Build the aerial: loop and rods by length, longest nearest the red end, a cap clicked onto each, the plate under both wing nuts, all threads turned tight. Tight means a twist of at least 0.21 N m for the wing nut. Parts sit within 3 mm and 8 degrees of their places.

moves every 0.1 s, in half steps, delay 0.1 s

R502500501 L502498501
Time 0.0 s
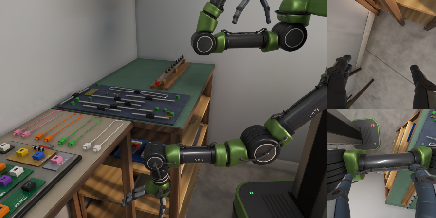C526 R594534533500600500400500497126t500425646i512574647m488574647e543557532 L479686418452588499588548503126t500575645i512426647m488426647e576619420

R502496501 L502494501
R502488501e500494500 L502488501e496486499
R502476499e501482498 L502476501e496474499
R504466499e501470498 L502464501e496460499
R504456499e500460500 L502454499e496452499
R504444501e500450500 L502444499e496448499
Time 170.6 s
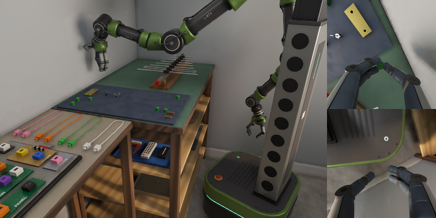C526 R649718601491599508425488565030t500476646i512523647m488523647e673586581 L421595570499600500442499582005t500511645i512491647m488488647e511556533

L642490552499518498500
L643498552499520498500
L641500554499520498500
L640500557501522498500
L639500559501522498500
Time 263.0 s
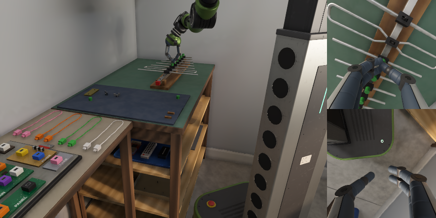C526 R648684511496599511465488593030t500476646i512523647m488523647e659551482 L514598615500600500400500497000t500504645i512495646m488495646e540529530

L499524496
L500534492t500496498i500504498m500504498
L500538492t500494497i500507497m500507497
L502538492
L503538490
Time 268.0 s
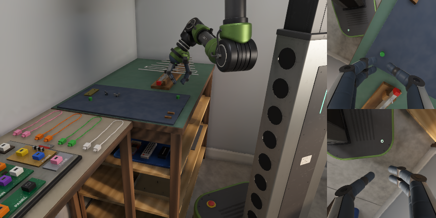C526 R648683511496599511465488593030t500476646i512523647m488523647e659551482 L516600520500600500401500484019t500519646i512482646m488482647e553550440

L501534498
hold
L500506500
hold
hold
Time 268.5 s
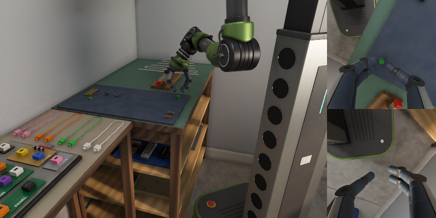C526 R648684511496599511465488593030t500476646i512523647m488523647e659551482 L516607519500600500401500484019t500519646i512482646m488482647e554550438

hold
hold
hold
L501500502
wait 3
L495508503
L490518506499500502500
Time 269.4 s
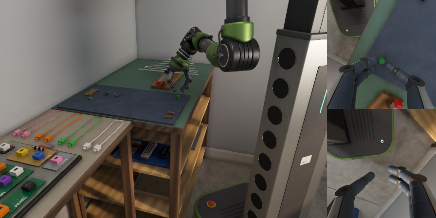C526 R648684511496599511465488593030t500476646i512523647m488523647e659551482 L516607519500600500401500484019t500519646i512482646m488482647e554550438

L491528504
L496534501
L500532500
L500526500
L500518500
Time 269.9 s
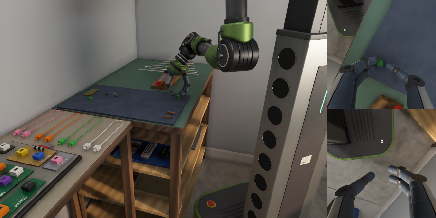C526 R648684511496599511465488593030t500476646i512523647m488523647e659551482 L515613520500600500401500484019t500519646i512482646m488482647e554550440

L500510500
hold
L500502500
hold
Lt500495500i500504500m500505500
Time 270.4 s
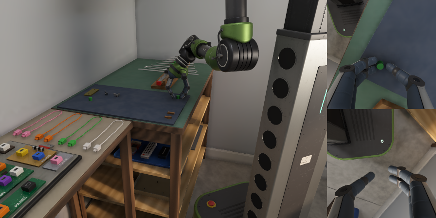C526 R648684511496599511465488593030t500476646i512523647m488523647e659551482 L515616520500600500401500484019t500519646i512482646m488482647e554550440

hold
Lt500495500i500504500m500505500
Lt500495500i500504500m500505500
Lt500495500i500504500m500505500
Lt500499500i500504500m500502500
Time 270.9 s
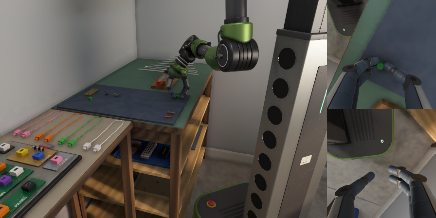C526 R648684511496599511465488593030t500476646i512523647m488523647e659551482 L515616520500600500401500484008t500513646i512487646m488488647e554550440

Lt500497499i500501500m500502499
Lt500494497i500503498m500504498
Lt500491496i500505498m500507497
Lt500491496i500506497
hold
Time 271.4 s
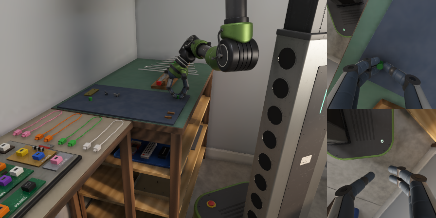C526 R648684511496599511465488593030t500476646i512523647m488523647e659551482 L515616520500600500401500484006t500511645i512488646m488489647e554550440

Lm500507497
hold
hold
L500486500
L500470500
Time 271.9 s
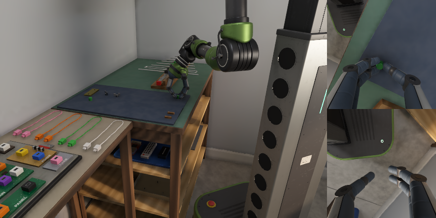C526 R648684511496599511465488593030t500476646i512523647m488523647e659551482 L515616520500600500401500484005t500511645i512488646m488489646e554550440

L500442500
L500420508
L497406536
L496406571
L492432610
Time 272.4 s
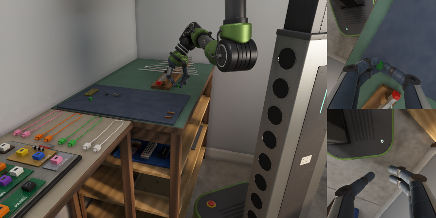C526 R648683511496599511465488593030t500476646i512523647m488523647e659551482 L515600524499600500401499484005t500511645i512488646m488489646e553551442

L489464636
L489488650
L488496654
L489498652
L489498652
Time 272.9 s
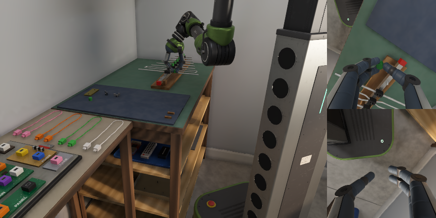C526 R648684511496599511465488593030t500476646i512523647m488523647e659551482 L512594555500600499401499484005t500511645i512488646m488489646e546554472

L489496650
L489496650
L489496644
L492500634
L493508604
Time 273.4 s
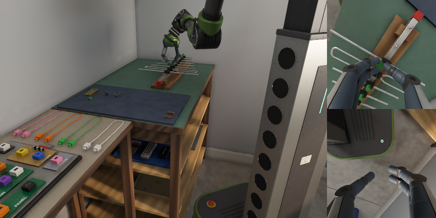C526 R648684512496599511465488593030t500476646i512523647m488523647e659551482 L509594589500600499401499484005t500511645i512488646m488489646e541546505

L495518573
L497524536
L498522514
L500514500
hold
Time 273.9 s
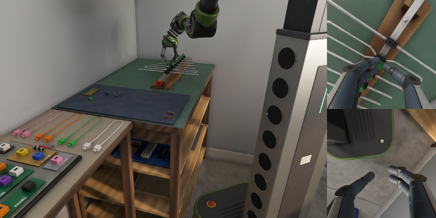C526 R648684511496599511465488593030t500476646i512523647m488523647e659551482 L508598602500600499401499484005t500511645i512488646m488489646e539537520

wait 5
L501498496
hold
L501498496
hold
hold
L499504498503500495500
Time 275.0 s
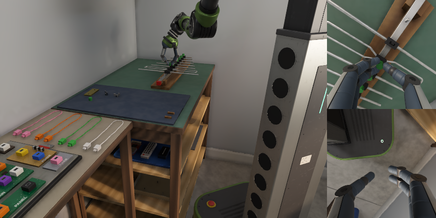C526 R648684511496599511465488593030t500476646i512523647m488523647e659551482 L508598602500600500401499484005t500511645i512488646m488489646e539538520

L499508498505500489500
L499512498505500489500
L499512498
L499510498
L501508498
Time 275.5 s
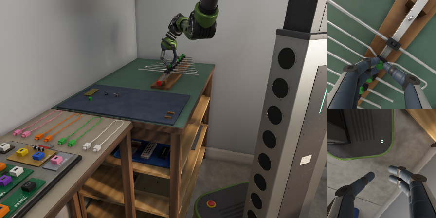C526 R648684511496599511465488593030t500476646i512523647m488523647e659551482 L508601602505600502401505484005t500511645i512488646m488489646e538538519

L501508498
L501506498
hold
hold
hold
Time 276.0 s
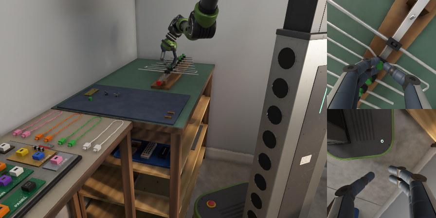C526 R648684511496599511465488593030t500476646i512523647m488523647e659551482 L508602602505600502401505484005t500511645i512488646m488489646e538538519

Lt500497499i500503499m500504499
Lt500499500i500501500m500501500
Lt500501500i500498500m500499500
Lt500503500i500497500m500497500
Lt500504500i500496500m500496500
Lt500506500i500495500m500495500
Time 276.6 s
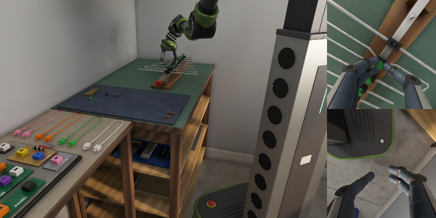C526 R648684511496599511465488593030t500476646i512523647m488523647e659551482 L508602602505600502401505484009t500513645i512486646m488487647e538538519

Li500497500m500495500
Lm500497500
hold
Lt500501500
L501494498
L502484499
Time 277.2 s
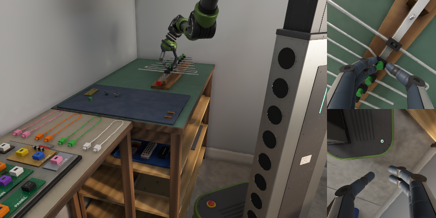C526 R648684511496599511465488593030t500476646i512523647m488523647e659551482 L508602602505600502401505484019t500519645i512482646m488482647e538538519

L504478499499500504500t500495500i500504500m500505500
L506474500496500509500
L508478500496500509500m500505500
L508486500t500495500i500504500m500506499
L507494498t500495500i500504500m500506499
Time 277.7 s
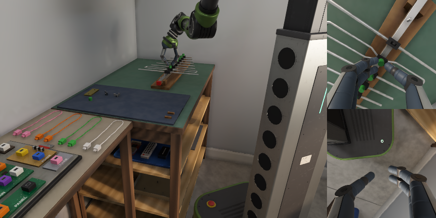C526 R648684511496599511465488593030t500476646i512523647m488523647e659551482 L509598602501600501401501484012t500515645i512486646m488486647e539538519

L504496499499500502500t500495500i500504500m500505500
L501498498t500495500i500504500m500504500
L501498498t500495500i500504500m500504500
Li500504500m500504500
Li500504500
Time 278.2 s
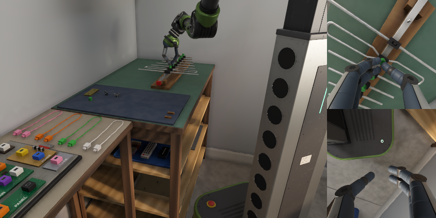C526 R648684511496599511465488593030t500476646i512523647m488523647e659551482 L510597602500600500401500484000t500507645i512491646m488493646e540538520

L501502498i500501500m500501500
L501508498t500495498i500503499m500503499
L501516498t500491496i500505498m500506497
L499520496501500498500t500491496m500507497
L500524494t500498499i500501499m500502499
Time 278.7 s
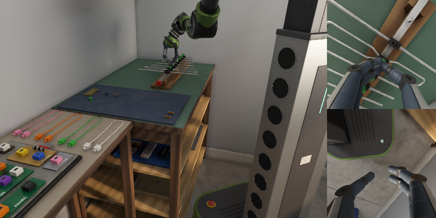C526 R648684511496599511465488593030t500476646i512523647m488523647e659551482 L510599602500600500401500484000t500504645i512495646m488495646e540538520

L500534492t500496499i500503499m500504499
L503540490t500494498i500505498m500507497
L503540490
L503540490t500496499
L503540490
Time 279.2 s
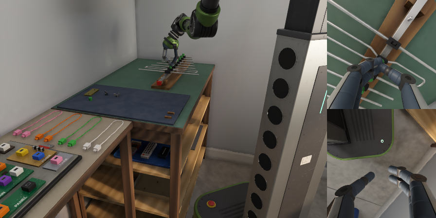C526 R648684511496599512465488593030t500476646i512523647m488523647e659551482 L510600602500600502401500484000t500501642i512494646m488494647e539537520

L504534491
L504524493
L503514495
L505504495
L505494497
L503488497
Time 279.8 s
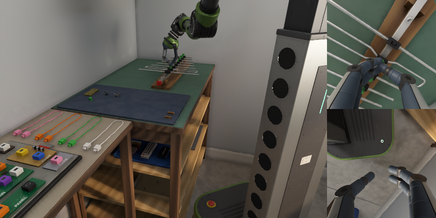C526 R648684511496599511465488593030t500476646i512523647m488523647e659551482 L510600602500600500401500484000t500501643i512494646m488494647e539538520

L503486497
L501488496t500496498i500504498m500506497
L501494496t500495498i500505498
Lm500506497
hold
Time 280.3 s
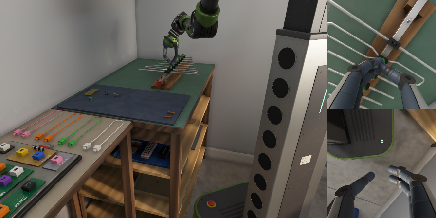C526 R648683511496599511465488593030t500476646i512523647m488523647e659551482 L510598602501600500401501484000t500501644i512495646m488496646e539538520

Lt500496498
hold
Lt500499500i500502499m500504499
Lt500501500i500501499m500502499
Lm500502499
Li500501500m500502499
L501496498i500501500
L501486498
L496478493
L479478478t500505501i500498500m500497500
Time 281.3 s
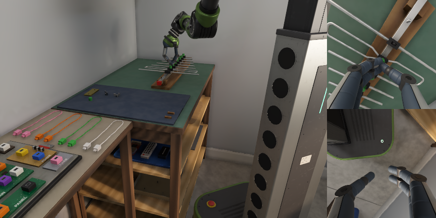C526 R648684511496599511465488593030t500476646i512523647m488523647e659551482 L510597602501600500401501484000t500503644i512494646m488495647e539538519

L457482460t500512501i500492500m500491500
L431488439t500516501i500488500m500487500
L413494421t500512501
L402498408
L395498404
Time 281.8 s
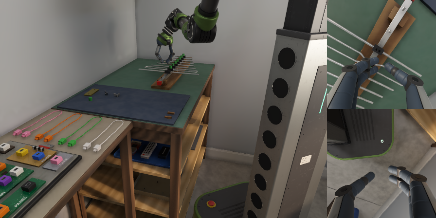C526 R648684511496599511465488593030t500476646i512523647m488523647e659551482 L499593593501600500401501484015t500517645i512485646m488485647e536542511

L393500402
L393498402499500502500
L393498402
L393498402
L393500402
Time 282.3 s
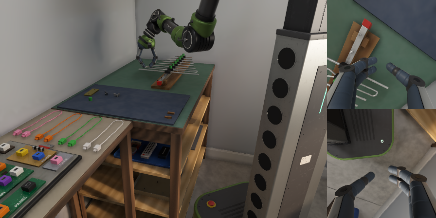C526 R648684511496599511465488593030t500476646i512523647m488523647e659551482 L475593571501600500401501484020t500519645i512482646m488482647e531548497

L393500402
L393498402
L393498404
L393498402
L395498402
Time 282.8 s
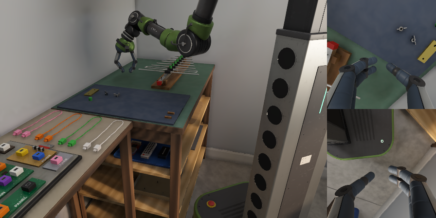C526 R648683511496599511465488593030t500476646i512523647m488523647e659551482 L451593549501600500401501484020t500519645i512482646m488482647e526549489

L395498402
L395498402
L395500402
L398506407
L417530422
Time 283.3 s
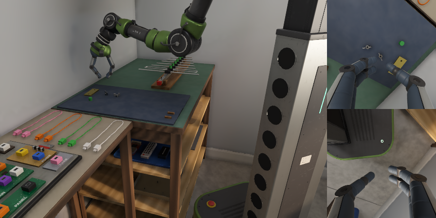C526 R648683511496599511465488593030t500476646i512523647m488523647e659551482 L427594527501600500401501484020t500519645i512482646m488482647e517548485

L439552443
L467562467
L487554486
L499538496
L502522499
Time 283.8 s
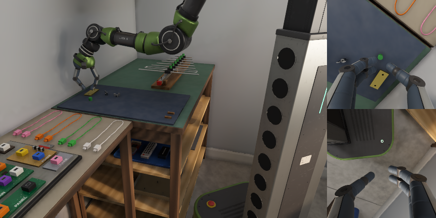C526 R648683511496599511465488593030t500476646i512523647m488523647e659551482 L413604515501600500401501484020t500519645i512482646m488482647e509545483

L502508499499500502500
hold
hold
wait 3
L504496501
hold
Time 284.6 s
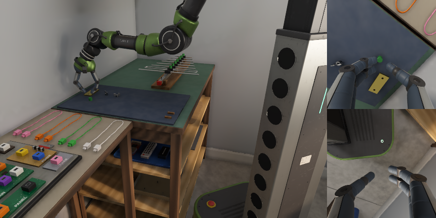C526 R648683511496599511465488593030t500476646i512523647m488523647e659551482 L413607515500600500401500484020t500519645i512482646m488482647e510545483

hold
L504498499
hold
hold
L502506499
L503516497
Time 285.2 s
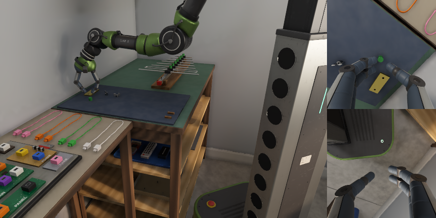C526 R648683511496599511465488593030t500476646i512523647m488523647e659551482 L414607515500600500401500484020t500519645i512482646m488482647e510545483

L503528497
L503532497
L502532499
L502526501
L502516501
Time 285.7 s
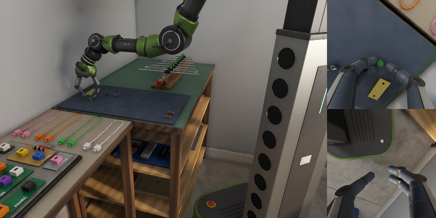C526 R648683511496599511465488593030t500476646i512523647m488523647e659551482 L414613515500600500401500484020t500519645i512482646m488482647e509545483

L502510499
hold
hold
hold
Lt500495500i500504500m500505500
hold
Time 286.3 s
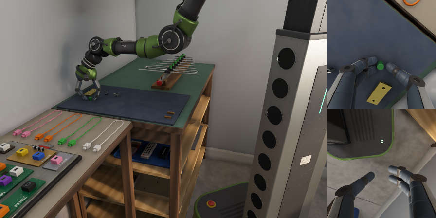C526 R648683511496599511465488593030t500476646i512523647m488523647e659551482 L414616515500600500401500484020t500519645i512482646m488482647e509545484

Lt500495500i500504500m500505500
Lt500495500i500505500m500505500
Lt500495500m500505500
Lt500500499i500505500m500501500
Lt500501499i500505500
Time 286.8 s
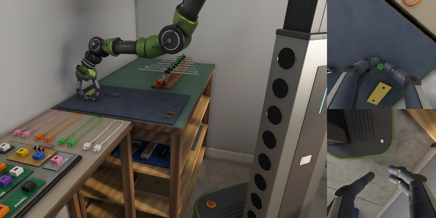C526 R648683511496599511465488593030t500476646i512523647m488523647e659551482 L414616515500600500401500484008t500513646i512488646m488487647e509545483

Lt500501500i500505500m500500499
Lt500497500i500500499m500503499
Lt500493498i500501499m500506498
Lt500492497i500502498
Li500504498m500506498
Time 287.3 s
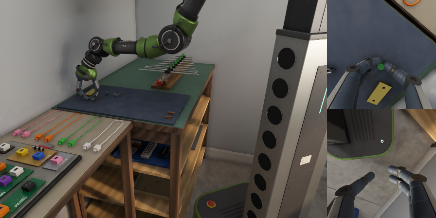C526 R648683511496599511465488593030t500476646i512523647m488523647e659551482 L414616515500600500401500484007t500513646i512490646m488488647e509545483

hold
hold
L502488499
L502472499
L502448501m500507498
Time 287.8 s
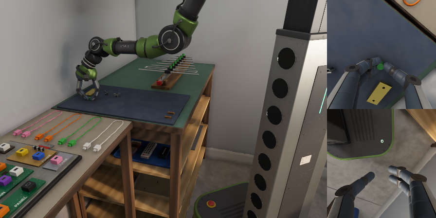C526 R648683511496599511465488593030t500476646i512523647m488523647e659551482 L414615515500600500401500484006t500512645i512491646m488488647e509545483

L507426504
L526406517t500493498i500504499
L549402536t500493497
L577424560t500492497i500505498m500508497
L601456578i500506498
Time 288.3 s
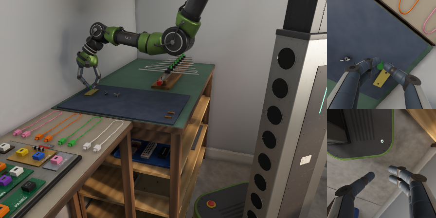C526 R648683511496599511465488593030t500476646i512523647m488523647e659551482 L417599518500600500401500484005t500512645i512491646m488488647e513546483

L615482590
L620492594
L620498594i500505498
L618498593
L618500593
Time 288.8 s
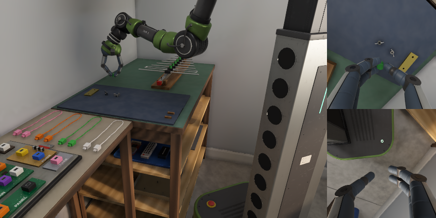C526 R648684511496599511465488593030t500476646i512523647m488523647e659551482 L442594538499600499401499484005t500512645i512491646m488488647e525550486

L618498593
L618500593
L618498593
L618498593
L618498593
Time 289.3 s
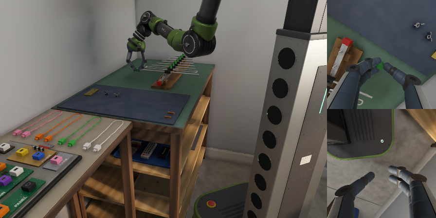C526 R648684511496599511465488593030t500476646i512523647m488523647e659551482 L468594559499600499401499484005t500512645i512491646m488488647e532550490

L618498593
L616498593
L610498587
L598500577
L572512556
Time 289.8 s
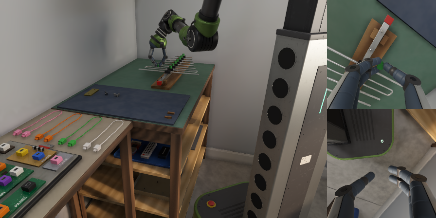C526 R648684511496599511465488593030t500476646i512523647m488523647e659551482 L494594581499600499401499484005t500512645i512491646m488488647e537547502

L547522535
L523524516m500509496
L507520504
hold
L499504498502500501500
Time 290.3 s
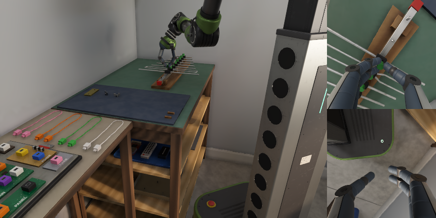C526 R648684511496599511465488593030t500476646i512523647m488523647e659551482 L505598589500600499401500484005t500512645i512491646m488489647e539545508

hold
hold
hold
L501498498
hold
L499498498
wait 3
L503504497
L503510495502500499500
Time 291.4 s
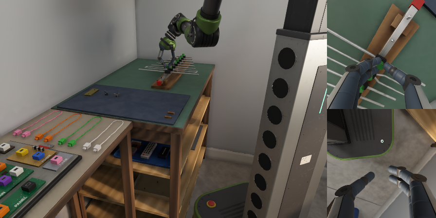C526 R648684511496599511465488593030t500476646i512523647m488523647e659551482 L505598589499600500401499484005t500512645i512491646m488489647e539545507

L503512495
L501512496
L501510498
L501508498
L501506498
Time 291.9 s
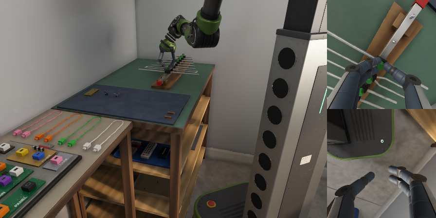C526 R648684511496599511465488593030t500476646i512523647m488523647e659551482 L505601589500600501401500484005t500512645i512491646m488489647e539545506

L501504498
hold
L501500498
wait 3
Lt500494498i500503499m500506498
Lt500498499i500501499m500502499
Lt500501500i500499500m500499500
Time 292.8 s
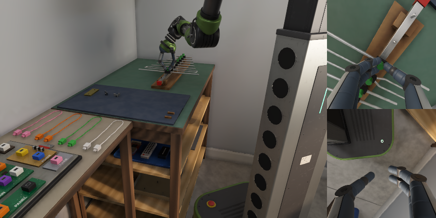C526 R648684511496599511465488593030t500476646i512523647m488523647e659551482 L505602589500600501401500484005t500512645i512491646m488489647e539545506

Lt500502500i500498500m500498500
Lt500503500i500497500m500497500
L501500498t500504500i500496500m500496500
Lt500505500i500493500m500495500
Lt500503500
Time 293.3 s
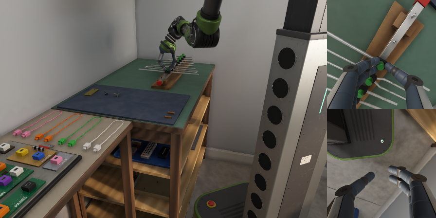C526 R648684511496599511465488593030t500476646i512523647m488523647e659551482 L505602589500600501401500484014t500517645i512487646m488485647e539545506

hold
hold
hold
L502490499
L502482499t500496500i500503500m500505500
L504476499498500499500t500495500i500504500m500506500
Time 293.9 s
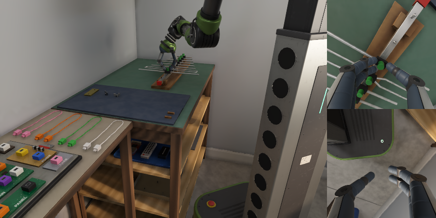C526 R648684511496599511465488593030t500476646i512523647m488523647e659551482 L505601589500600501401500484019t500519645i512482646m488482647e539545506

L504478499t500495500i500504500
L504482501498500501500t500495500i500504500m500506500
L504488501t500495500i500504500m500506500
L504494501t500495500i500504500m500506500
Lt500495500i500504500m500506499
